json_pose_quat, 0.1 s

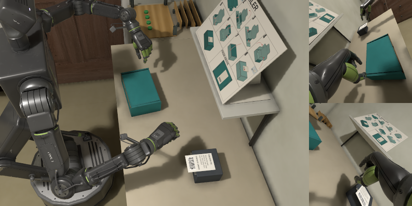R 503 -354 161, 61 13 -78, 65 49 58, 21, tips 15 22 124, 15 71 125, 7 44 74, -10 41 66, -21 40 59. L 510 108 156, 6 -18 -98, -32 93 -18, 17, tips 15 -24 124, 15 -69 125, 7 -43 75, -10 -40 66, -21 -39 60. Base. Camera 227 -904 1184, 20 57 -80, 95 -30 2
{"right": {"position": [0.503, -0.354, 0.161], "rotation": [0.248, 0.459, 0.826, 0.216], "gripper": 0.021, "thumb": [0.015, 0.022, 0.124], "index": [0.015, 0.071, 0.125], "middle": [0.007, 0.044, 0.074], "ring": [-0.010, 0.041, 0.066], "little": [-0.021, 0.040, 0.059]}, "left": {"position": [0.510, 0.108, 0.156], "rotation": [0.014, -0.165, 0.982, -0.092], "gripper": 0.017, "thumb": [0.015, -0.024, 0.124], "index": [0.015, -0.069, 0.125], "middle": [0.007, -0.043, 0.075], "ring": [-0.010, -0.040, 0.066], "little": [-0.021, -0.039, 0.060]}, "base": [0.000, 0.000, 0.000]}

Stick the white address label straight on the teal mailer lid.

{"right": {"position": [0.495, -0.394, 0.164], "rotation": [0.281, 0.510, 0.778, 0.238], "thumb": [0.015, 0.021, 0.124], "middle": [0.006, 0.044, 0.074]}, "left": {"position": [0.509, 0.107, 0.156], "rotation": [0.015, -0.166, 0.982, -0.090], "ring": [-0.010, -0.040, 0.067]}}
